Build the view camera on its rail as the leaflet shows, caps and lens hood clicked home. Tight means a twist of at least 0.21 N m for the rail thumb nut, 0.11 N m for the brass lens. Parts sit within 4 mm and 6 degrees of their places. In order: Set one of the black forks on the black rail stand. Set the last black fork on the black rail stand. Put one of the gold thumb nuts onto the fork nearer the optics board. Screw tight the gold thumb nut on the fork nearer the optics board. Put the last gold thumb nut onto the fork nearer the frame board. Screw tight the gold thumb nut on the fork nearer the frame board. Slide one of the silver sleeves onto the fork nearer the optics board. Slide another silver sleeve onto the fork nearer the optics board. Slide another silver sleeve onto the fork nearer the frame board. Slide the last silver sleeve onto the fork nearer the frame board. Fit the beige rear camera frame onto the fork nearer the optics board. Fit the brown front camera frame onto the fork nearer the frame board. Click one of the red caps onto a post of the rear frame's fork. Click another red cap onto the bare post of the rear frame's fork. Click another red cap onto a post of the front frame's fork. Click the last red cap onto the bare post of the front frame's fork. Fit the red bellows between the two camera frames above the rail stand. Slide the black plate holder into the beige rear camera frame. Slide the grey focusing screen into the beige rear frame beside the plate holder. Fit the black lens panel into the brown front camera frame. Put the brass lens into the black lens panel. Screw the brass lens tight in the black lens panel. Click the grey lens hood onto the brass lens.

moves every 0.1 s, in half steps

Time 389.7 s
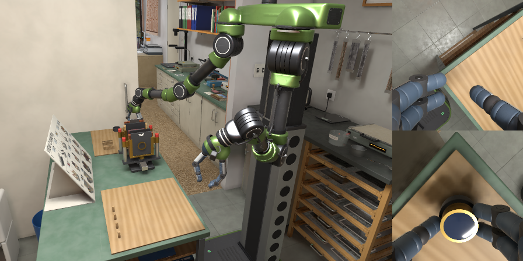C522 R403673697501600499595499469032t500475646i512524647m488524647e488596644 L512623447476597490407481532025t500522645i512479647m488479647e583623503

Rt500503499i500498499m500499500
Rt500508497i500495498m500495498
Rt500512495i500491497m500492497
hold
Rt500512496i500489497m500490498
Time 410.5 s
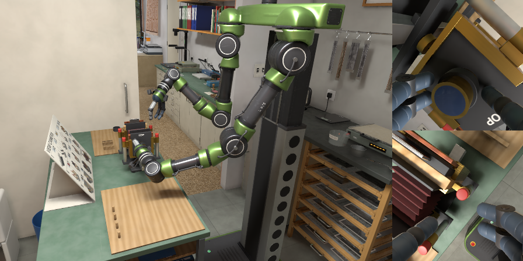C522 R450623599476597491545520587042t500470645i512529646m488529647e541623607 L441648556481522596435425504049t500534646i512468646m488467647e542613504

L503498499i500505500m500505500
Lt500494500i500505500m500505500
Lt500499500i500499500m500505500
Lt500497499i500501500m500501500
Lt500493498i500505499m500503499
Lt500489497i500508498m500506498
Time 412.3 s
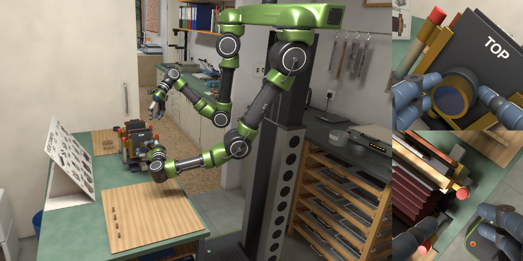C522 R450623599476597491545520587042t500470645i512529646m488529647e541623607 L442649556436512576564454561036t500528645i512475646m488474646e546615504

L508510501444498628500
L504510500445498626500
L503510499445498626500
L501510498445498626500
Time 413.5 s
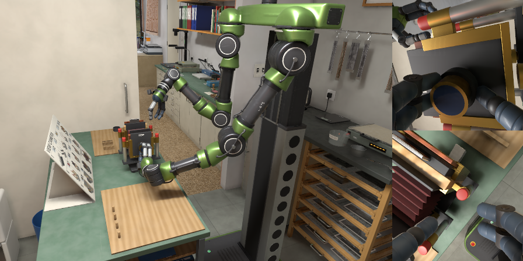C522 R450623599476597491545520587042t500470645i512529646m488529647e541623607 L441650556472466590462590522036t500527645i512474646m488474646e540612504

L497496497452496612500
L497496497461496590500
L499498497474498559500
L501498498485498531500t500492498i500508498m500507498
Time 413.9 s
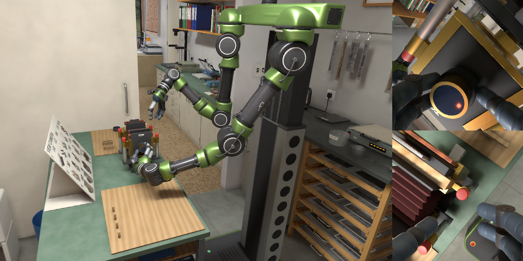C522 R450623599476597491545520587042t500470645i512529646m488529647e541623607 L440650556487479597417556501036t500527645i512474646m488474646e539612504

L503500499495498513500i500509498
L503500499t500490498i500510498m500509498
Lt500489497i500511497
Lt500488497i500512497m500510497
Lt500491498i500509498m500508498
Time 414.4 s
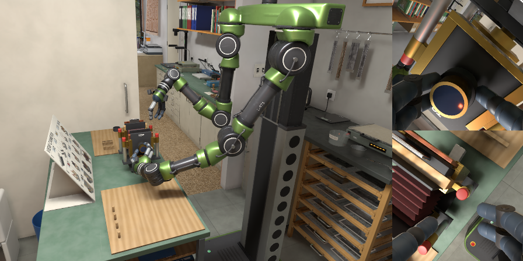C522 R450623599476597491545520587042t500470645i512529646m488529647e541623607 L440650556486479597415553499038t500528645i512473646m488473646e539612504

Lt500497499i500503499m500503499
Lt500501500i500499500m500499500
Lt500502500i500498500m500498500
Lt500504500i500497500m500497500
Lt500505500i500496500m500496500
Lt500505500i500495500m500495500
hold
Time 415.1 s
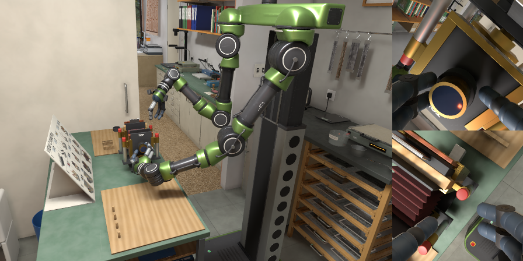C522 R450623599476597491545520587042t500470645i512529646m488529647e541623607 L440650556486479597415553500046t500532645i512469647m488469646e539612504

Lt500502500m500498500
hold
L503498499501500498500
L504498500507502483500
L504500500514502465500
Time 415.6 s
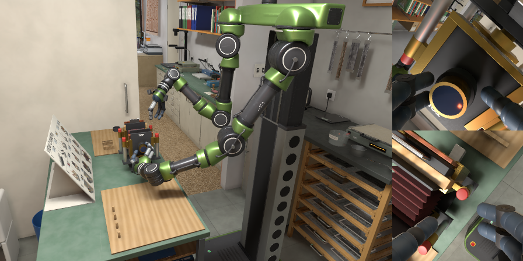C522 R450623599476597491545520587042t500470645i512529646m488529647e541623607 L440650556486479597417556500050t500534645i512467646m488467646e539612504

L508502501529502434500
L507502503541502404500
L509502504549504384500
L509502504553504375500
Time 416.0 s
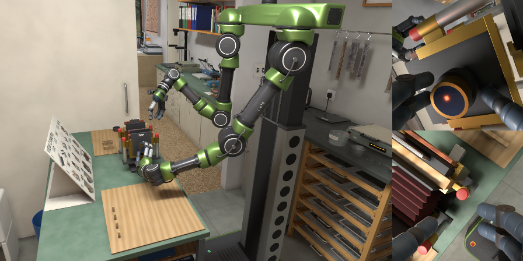C522 R450623599476597491545520587042t500470645i512529646m488529647e541623607 L441650556475468591452586517050t500534645i512467646m488467646e540612504

L512502503554504373500
L512500503553504370500
L510496502553506370500
L510494502554506371500
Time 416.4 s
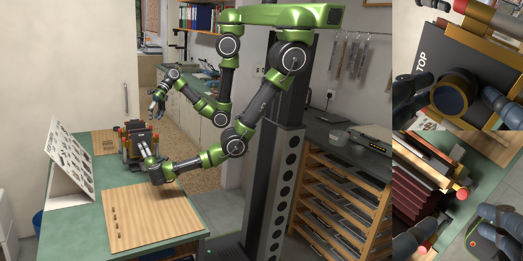C522 R450623599476597491545520587042t500470645i512529646m488529647e541623607 L442650556451468581522586546050t500534645i512467646m488467646e543614504

L510494502554504371500
L510492502554504371500
L506490500554504373500
L506490500555506374500
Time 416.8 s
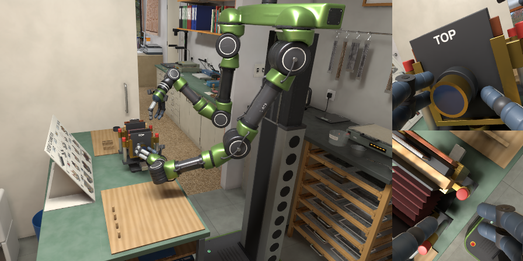C522 R450623599476597491545520587042t500470645i512529646m488529647e541623607 L442650557435488575569530566050t500534645i512467646m488467646e545615504

L504490500555504374500
L503490499556504372500
L501490498556504372500
L499490497556504372500
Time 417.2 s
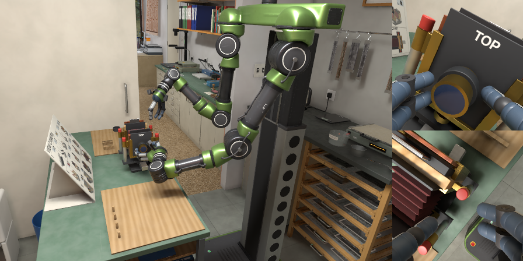C522 R450623599476597491545520587042t500470645i512529646m488529647e541623607 L442649556435510575568463564050t500534645i512467646m488467646e546615504

L497492497556504372500
L496492498556504372500
L496494498556504372500
L495496496555504374500
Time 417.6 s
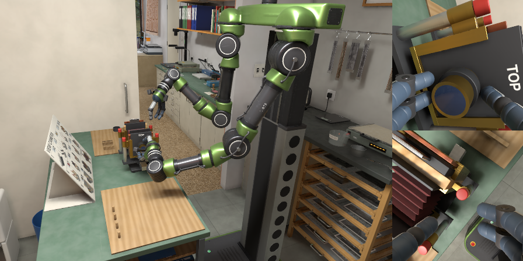C522 R450623599476597491545520587042t500470645i512529646m488529647e541623607 L441648556455529584510407537050t500534645i512467646m488467646e545614504

L495498496555504375500
L495500496551504378500
L497500497542502401500
L497498497532500427500t500496500i500504500m500504500
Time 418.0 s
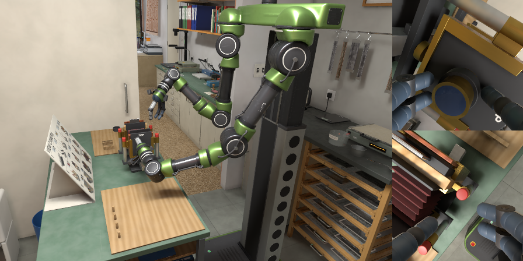C522 R450623599476597491545520587042t500470645i512529646m488529647e541623607 L441648556477525594445417509050t500534645i512467646m488467646e542613504

L501498498519500458500t500495500i500510500m500510500
Li500505500
Lt500495500i500505500m500505500
Lt500499500i500501500m500499500
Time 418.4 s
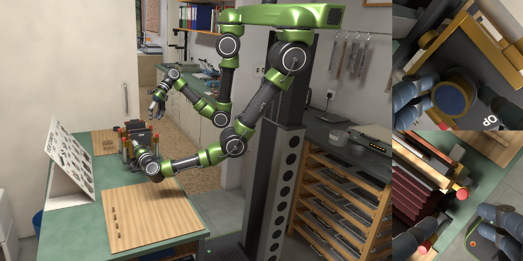C522 R450623599476597491545520587042t500470645i512529646m488529647e541623607 L441648556482521596431428503039t500530645i512473647m488473647e542613504

Lt500495499i500504499m500503499
Lt500490497i500508498m500508498
Lt500491498i500507498
L503498499498500504500i500507498
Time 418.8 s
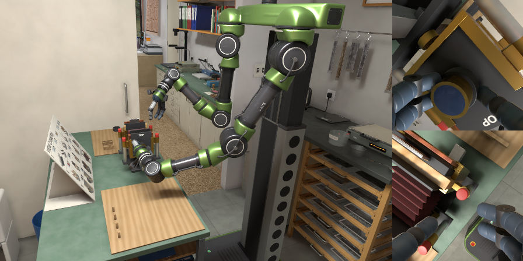C522 R450623599476597491545520587042t500470645i512529646m488529647e541623607 L441648556482521596431428503037t500528645i512474646m488474646e542613504

L503498499491500516500t500492498
L504496500483498536500i500507499
L508496501470498570500
L510496502458498598500
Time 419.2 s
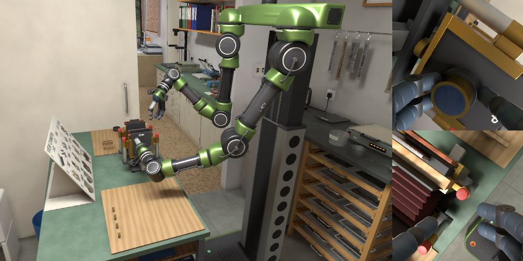C522 R450623599476597491545520587042t500470645i512529646m488529647e541623607 L441648556477526594446417509037t500528645i512474646m488474646e543614504

L512498503451498616500
L511498505450498624500t500491498m500507498
L511500505448498628500t500489497i500507498m500508498
L511502505448498628500t500487497i500508498m500509498
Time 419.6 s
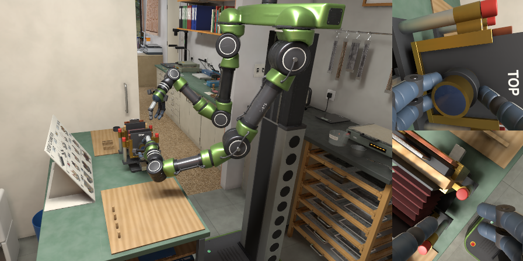C522 R450623599476597491545520587042t500470645i512529646m488529647e541623607 L442648556455528585510407537037t500529645i512475646m488475646e545615504

L511504505446498627500i500509498
L512506503446498627500
L510508502446498629500
L508508501446496629500
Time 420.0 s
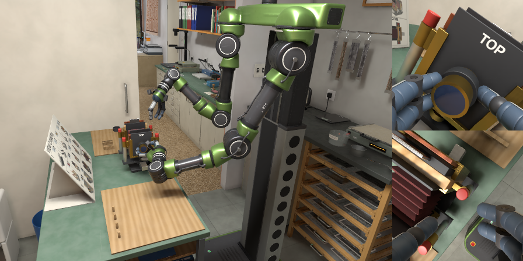C522 R450623599476597491545520587042t500470645i512529646m488529647e541623607 L442649557435509576568463563036t500528645i512475647m488475646e545615504

L506508500445496626500
L504510500445496626500
L503510499445498626500
L501510498444498628500
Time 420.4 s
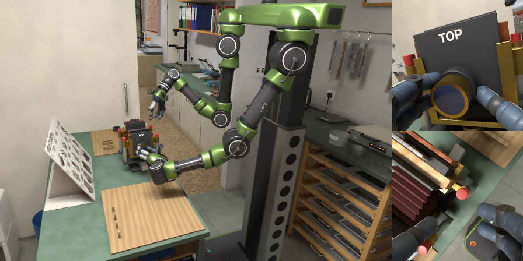C522 R450623599476597491545520587042t500470645i512529646m488529647e541623607 L442650557436484575566538565036t500527645i512474647m488474647e545614504

L497508497444496628500
L497506497444496628500
L495506496445496626500i500511497m500511497
L494504498445496626500
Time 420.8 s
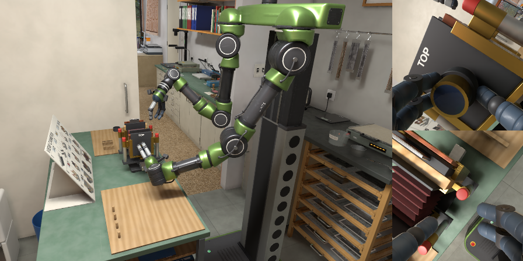C522 R450623599476597491545520587042t500470645i512529646m488529647e541623607 L442650556451468581523585547036t500527645i512474647m488474647e542613504

L493502495445496626500
L493500495444494628500
L493498495445494626500
L495496496449494622500
